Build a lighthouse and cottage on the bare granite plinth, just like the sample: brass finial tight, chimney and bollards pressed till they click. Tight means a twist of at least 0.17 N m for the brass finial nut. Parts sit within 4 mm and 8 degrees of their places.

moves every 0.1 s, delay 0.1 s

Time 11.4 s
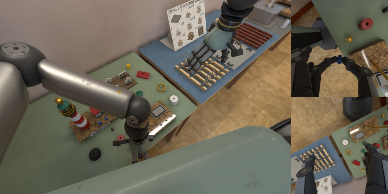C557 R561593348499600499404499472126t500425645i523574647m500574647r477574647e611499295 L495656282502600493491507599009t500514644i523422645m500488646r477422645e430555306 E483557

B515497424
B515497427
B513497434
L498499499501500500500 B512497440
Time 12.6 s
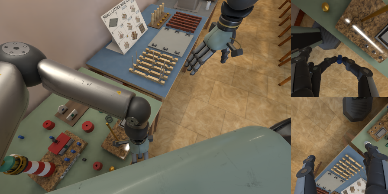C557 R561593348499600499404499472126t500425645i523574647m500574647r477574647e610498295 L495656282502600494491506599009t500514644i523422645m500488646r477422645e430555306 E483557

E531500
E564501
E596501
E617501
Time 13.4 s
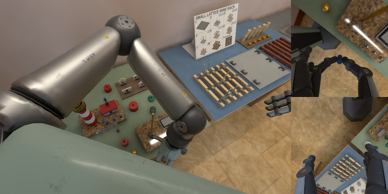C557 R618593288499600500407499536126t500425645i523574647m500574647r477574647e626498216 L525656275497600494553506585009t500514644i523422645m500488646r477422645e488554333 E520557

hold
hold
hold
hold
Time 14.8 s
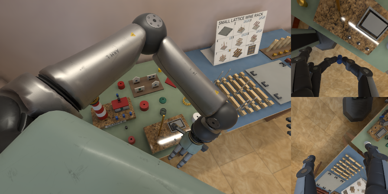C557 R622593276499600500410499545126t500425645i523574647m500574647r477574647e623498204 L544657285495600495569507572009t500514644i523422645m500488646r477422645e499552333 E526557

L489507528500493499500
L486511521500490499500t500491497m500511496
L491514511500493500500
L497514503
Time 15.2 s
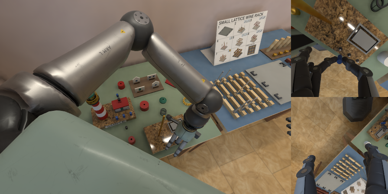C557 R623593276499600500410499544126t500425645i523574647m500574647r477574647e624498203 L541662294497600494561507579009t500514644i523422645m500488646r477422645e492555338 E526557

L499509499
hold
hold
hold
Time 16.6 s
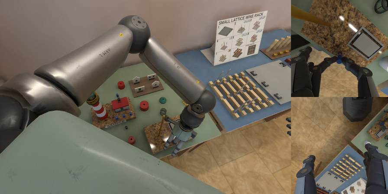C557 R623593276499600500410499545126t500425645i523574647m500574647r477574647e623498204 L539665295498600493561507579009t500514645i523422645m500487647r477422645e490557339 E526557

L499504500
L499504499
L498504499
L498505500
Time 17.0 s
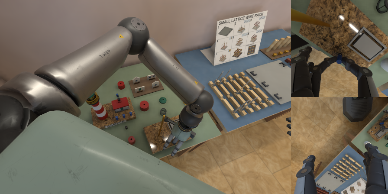C557 R623593276499600500410499545126t500425645i523574647m500574647r477574647e623498204 L539667295498600493561507579009t500514645i523422645m500487647r477422645e489559339 E526557

L499505500
L499503500
hold
hold
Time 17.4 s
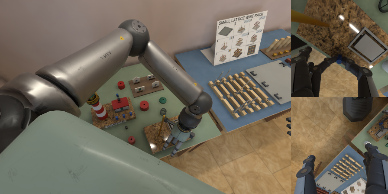C557 R623593276499600500410499545126t500425645i523574647m500574647r477574647e623498204 L539669295498600492561507579009t500514645i523422645m500487647r477422645e490560338 E526557

Lt500493497m500511496
L499499499500499500500t500497499m500505499
Lt500501500m500499500
hold
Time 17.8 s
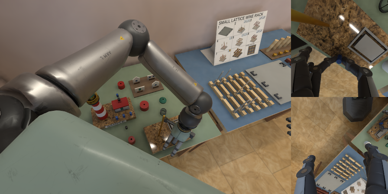C557 R623593276499600500410499545126t500425645i523574647m500574647r477574647e623498204 L539669295498600492560508579010t500514645i523422645m500487647r477422645e490560338 E526557

L499496500t500501500e501495500
L499492500t500501500m500500499e500492501
L499488500500501499500t500503500m500498500e498491502
L499487499t500503500m500497500
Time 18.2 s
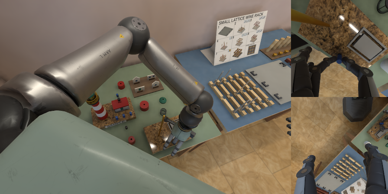C557 R623593276499600500410499545126t500425645i523574647m500574647r477574647e623498204 L539666295498600492561507579013t500516645i523422645m500485647r477422645e489557339 E526557

L500491500500500500500
Lt500501500i500489494r500489494
L499499499i500486492r500486492
Li500486492r500486492
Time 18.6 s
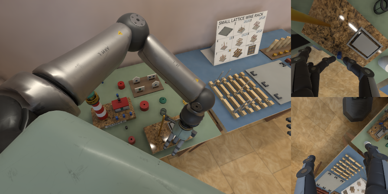C557 R623593276499600500410499545126t500425645i523574647m500574647r477574647e623498204 L540664296498600492561507579018t500518645i523418643m500483647r477418643e489556339 E526557

Lt500498500i500482488m500503500r500482488
Lt500495500m500506500
hold
Lt500495500m500506500
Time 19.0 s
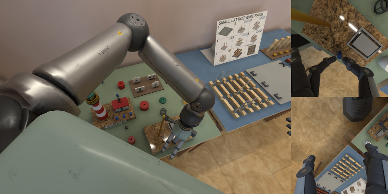C557 R623593276499600500410499545126t500425645i523574647m500574647r477574647e623498204 L539664295498600492561507579011t500515645i523398630m500487647r477398630e489556339 E526557

Lt500495500m500506499
Lt500495500m500506499
Lt500495500m500506500
Lt500495500
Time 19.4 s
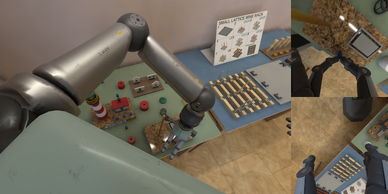C557 R623593276499600500410499545126t500425645i523574647m500574647r477574647e623498204 L539664295498600492561507579000t500510645i523398630m500493646r477398630e489556339 E526557

Lt500499499m500502499
Lt500494498i500501500m500509496r500501500
L499501500t500496498i500503502m500506497r500503502
Li500504503r500504503
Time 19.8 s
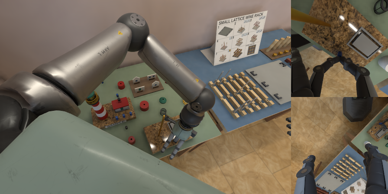C557 R623593276499600500410499545126t500425645i523574647m500574647r477574647e623498204 L540664295498600492561507579000t500508645i523401633m500495646r477401633e489556339 E526557

L499502500t500496499i500502501r500502501
L499504500
L499506500t500497499i500498498r500498498
L499510500m500504499
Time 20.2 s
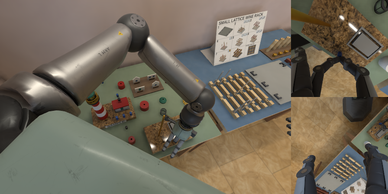C557 R623593276499600500410499545126t500425645i523574647m500574647r477574647e624499204 L540665296498600492561507579000t500509645i523408638m500495645r477408638e490557339 E526557

L499512500t500492496m500510496
L499512500t500487494i500497498m500517493r500497498
Lt500487494i500499499m500518493r500499500
L499507501i500501500r500501500
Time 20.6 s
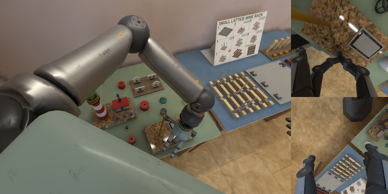C557 R623593276499600500410499544126t500425645i523574647m500574647r477574647e624499205 L540665296498600492561507579000t500508644i523408638m500495644r477408638e491557339 E526557

L499502501i500502502r500502502
L499499500i500505503r500504503
L499496500i500507504r500507504
Lm500519491r500505503
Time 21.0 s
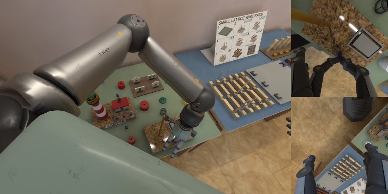C557 R623593276499600500410499545126t500425645i523574647m500574647r477574647e623498204 L540664295498600492561508579000t500507644i523411640m500495645r477410639e490557339 E526557

Li500505503r500501501
Li500505502r500502501
Li500504502r500502501
Lr500501500
Li500503501r500501500
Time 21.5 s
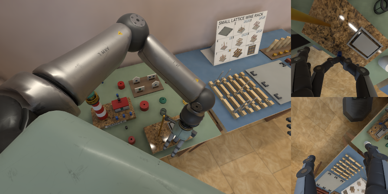C557 R623593276499600500410499545126t500425645i523574647m500574647r477574647e623498204 L540664295498600492561507579000t500508645i523420644m500496646r477416643e489556339 E526557

L499494500t500492495i500499499m500513493r500497498
L499486499t500504498i500488493m500498498r500490493
L498474500t500515500i500485492m500484501r500487491
L497462501t500517501i500482489m500480502r500487491
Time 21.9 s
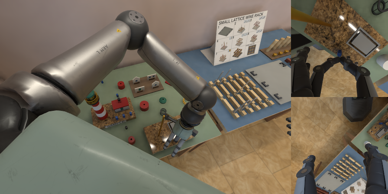C557 R623593276499600500410499545126t500425645i523574647m500574647r477574647e623498203 L539658295498600492561507579000t500511644i523412640m500493645r477409638e488553340 E526557

L497450503500499500500t500514501i500486490m500483502r500490492
L496442505500498500500r500493494e487456503
L493440510500496500500t500503500m500497500r500495496e483446500
L490439516500495501500i500498498e476449500
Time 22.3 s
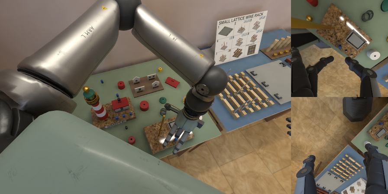C557 R623593276499600500410499545126t500425645i523574647m500574647r477574647e623498203 L538635298499600493559507581030t500525645i523399631m500477647r477399630e482534341 E526557

L485444524500493501500m500501500e467460502
L480451532499491500500t500499500e458459500
L475462541499489500500i500497497e454466500
L471473548500489500500e453481502
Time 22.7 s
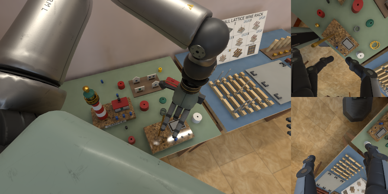C557 R623593276499600500410499545126t500425645i523574647m500574647r477574647e623498204 L530614312500600492548507587029t500524645i523400631m500478647r477397629e465517341 E526557

L467484551e455494503
L464493551500501501500e461490498
L462503550500512501500e468489496
L461511546501522501500
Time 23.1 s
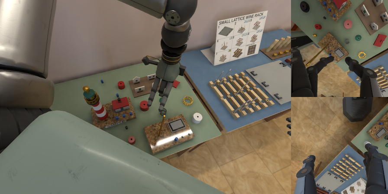C557 R623593276499600500410499544126t500425645i523574647m500574647r477574647e624499203 L516611334499600492550507586029t500524645i523400631m500478647r477397629e447513341 E526557

L459521542501527501500
L458528536501529500500
L456534531501527500500
L456538526501523501500e476526506
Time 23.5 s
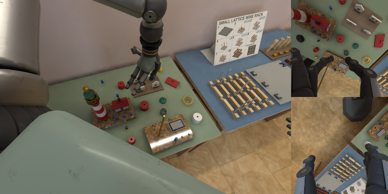C557 R623593276499600500410499545126t500425645i523574647m500574647r477574647e624499203 L499622351496600494580506560029t500524645i523399631m500478647r477397629e435518342 E526557

L457542520501517501500e474533506
L458544515501513500500e470537504
L457545513501511500500e471540502
L458544512501510500500e473538499
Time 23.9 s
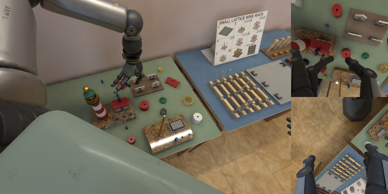C557 R623593276499600500410499544126t500425645i523574647m500574647r477574647e624499203 L481641359495600496591506541029t500524645i523399631m500478647r477397629e423533344 E526557

L458546512501509500500e472539496
L459545512501509500500e475537494
Re500498504 L461541512501509500500e479533493
L465537510501508500500e483529493
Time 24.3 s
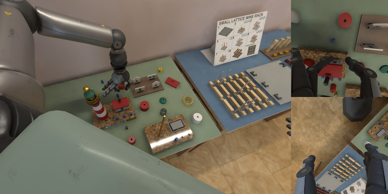C557 R623593276499600500410499545126t500425645i523574647m500574647r477574647e624499203 L464661365494600498596506529029t500524645i523399631m500478647r477397629e412549341 E526557

L474527507501506500500e490519495
L484516504501504500500e496510498
L492507502501502500500
L496504500
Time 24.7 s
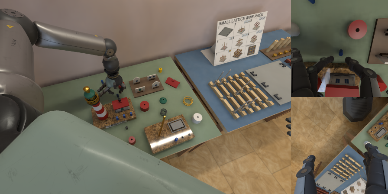C557 R623593276499600500410499545126t500425645i523574647m500574647r477574647e624498203 L456669368494600499597506522029t500524645i523399631m500478647r477397629e408554339 E526557

hold
L500500499500500500500
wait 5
L500499498
hold
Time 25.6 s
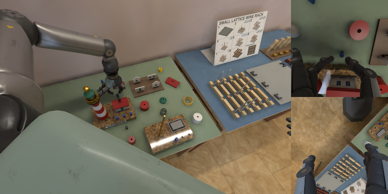C557 R623593276499600500410499545126t500425645i523574647m500574647r477574647e624498203 L456670368494600499597506522029t500524645i523399631m500478647r477397629e408554340 E526557

L500499499
hold
hold
L502507500t500498500i500498498m500502500
L503515501t500497499m500505499r500501501
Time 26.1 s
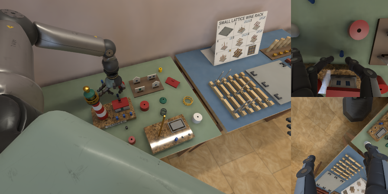C557 R623593276499600500410499545126t500425645i523574647m500574647r477574647e624498203 L456670368494600499597506522029t500524645i523399631m500478647r477397629e408554340 E526557

L502517500t500490497i500501500m500515495r500503503
L500513500t500499500i500497498m500501500r500501500
L500507499t500493498i500498498m500509497r500501501
Lt500503502i500496496m500494503r500498498
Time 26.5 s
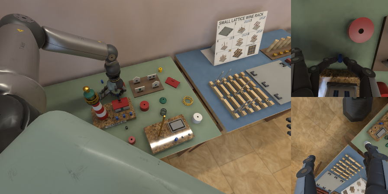C557 R623593276499600500410499545126t500425645i523574647m500574647r477574647e624498203 L457677368494600499597506522016t500519644i523401633m500485645r477399631e411558341 E526557

Li500496496
L499499499i500497498
Li500498498
Lt500501500i500496496
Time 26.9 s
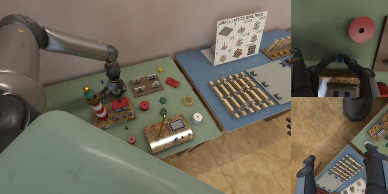C557 R623593276499600500410499545126t500425645i523574647m500574647r477574647e624498203 L457677368494600499597506522021t500521645i523401632m500482647r477399631e411558341 E526557

Lt500496500m500504500r500498498
Lt500494500m500506500
hold
Lt500494500m500506500
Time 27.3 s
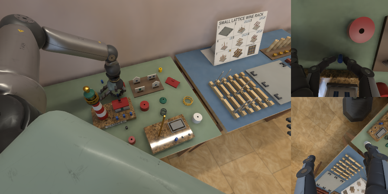C557 R623593276499600500410499545126t500425645i523574647m500574647r477574647e624498203 L457677368494600499597506522015t500518645i523398629m500485647r477400631e411558341 E526557

Lt500494500m500506500
Lt500498499m500503499
L500500499t500496498i500502502m500508496r500499499
Lt500493496i500505504m500513493r500502502
Lt500491496i500506505m500514494r500505504
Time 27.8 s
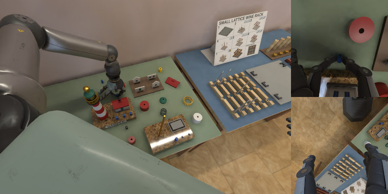C557 R623593276499600500410499545126t500425645i523574647m500574647r477574647e624498203 L457677368494600499597506522010t500515645i523398629m500488647r477400632e411558341 E526557

Li500506505r500507505
L500496499i500506505r500507505
L500489499i500506505r500507505
L502480499i500507505r500507504
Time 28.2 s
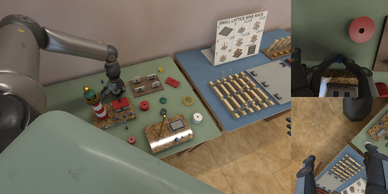C557 R623593276499600500410499545126t500425645i523574647m500574647r477574647e624498203 L457676368494600499597506522009t500515645i523405635m500488646r477408637e410557341 E526557

L506471499i500507504r500507504
L517464500500499500500i500507504
L532461501500497500500i500507504r500506503
L547463502500495500500i500507504r500506503
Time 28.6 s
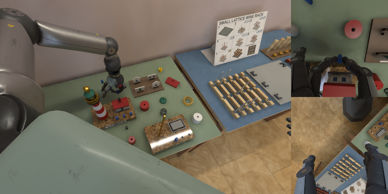C557 R623593276499600500410499545126t500425645i523574647m500574647r477574647e624498203 L462663369495600499597506523009t500515645i523413640m500488646r477415642e412551342 E526557

L555470502500494500500i500507504e542487516
L558477501500494501500r500504502
L561481498500494500500
L561486493500493500500e554491511
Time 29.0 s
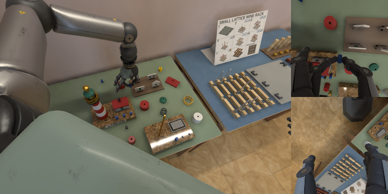C557 R623592276499600500410499544126t500425645i523574647m500574647r477574647e623498203 L486650369494600498595506532009t500515645i523420644m500488646r477421645e430546347 E526557

L561490488500492500500e559489507
L560494482500492500500
R499500498 L558498477500492500500e554500499
L556500474500491499500e552498496
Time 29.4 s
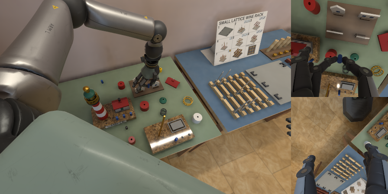C557 R623593276499600500410499545126t500425645i523574647m500574647r477574647e623498203 L512648363494600497590507542009t500515645i523421645m500488646r477421645e454544349 E526557

L554503470500491499500e551503493
L550506464500490499500
L546508459500489500500
L539508453500488500500e541506487
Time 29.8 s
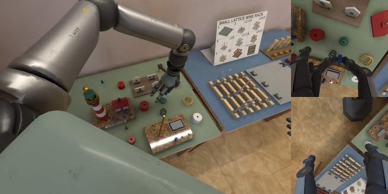C557 R623593276499600500410499545126t500425645i523574647m500574647r477574647e623498203 L535650348495600495583507555009t500515645i523421645m500488646r477422645e474547345 E526557

L531508448501487499500e533503488
L522508443501486499500
L514509440500486499500
L508510440500487500500
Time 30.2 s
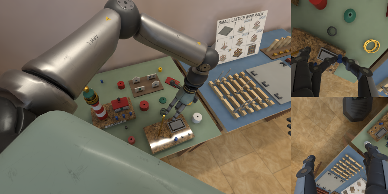C557 R622592276499600500410499544126t500425645i523574647m500574647r477574647e623498203 L547653325496600495570507571009t500515645i523421645m500488646r477422645e486550341 E526557

L505511441500487500500e524508487
L503512449499488499500e523504488
L502512462499491499500e515509491
L500513477500495500500
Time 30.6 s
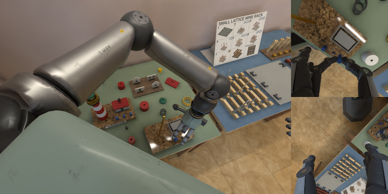C557 R622594276499600500410499545126t500425645i523574647m500574647r477574647e623499204 L550660302497600494556507582009t500515645i523421645m500488646r477422645e494555336 E526557

L499513490500498500500
L499511498
hold
hold
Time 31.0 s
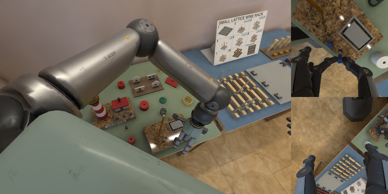C557 R622593276499600500410499545126t500425645i523574647m500574647r477574647e623498203 L550664298497600494554507584009t500515645i523421645m500488646r477422645e496558335 E526557

hold
L498499500
hold
hold
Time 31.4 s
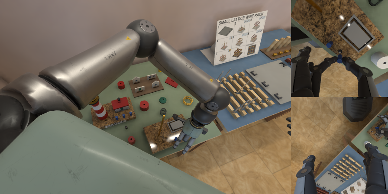C557 R622593276499600500410499545126t500425645i523574647m500574647r477574647e623498204 L550664298497600493554507584009t500515645i523421645m500488646r477422645e496558335 E526557

hold
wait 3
L498500500
L496501500500500499500
L494502501499500498500
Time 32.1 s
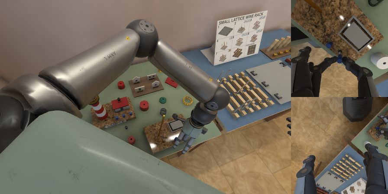C557 R622593276499600500410499545126t500425645i523574647m500574647r477574647e623498204 L550664298497600493554507584009t500515645i523421645m500488646r477422645e495558335 E526557

L494502501499500497500
L496503500
L497503500
L499504499
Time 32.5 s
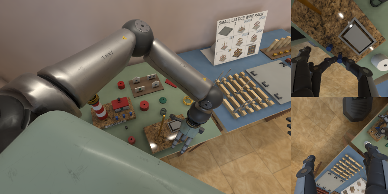C557 R623593276499600500410499544126t500425645i523574647m500574647r477574647e623498203 L548665298500600493554506584009t500515645i523421645m500488646r477422645e493559337 E526557

L500504499
L499504499
L498504500
L498504500
